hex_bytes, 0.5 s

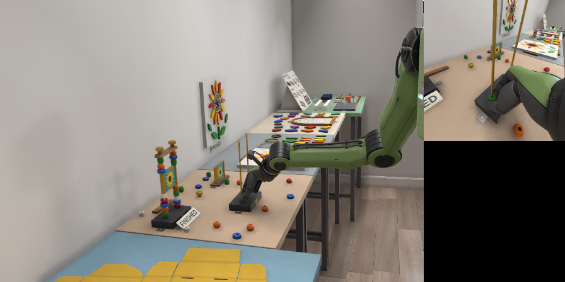R 71 515 1394, -50 87 0, -1 0 100, 7, tips 16 31 124, 16 60 125, 6 45 63, -10 43 56. Base. Camera 554, -1 22 97, 100 6 0

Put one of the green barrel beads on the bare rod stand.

6446EA6417C6819843D8A7F272B8267E58E78368017FF80D800800800800800800
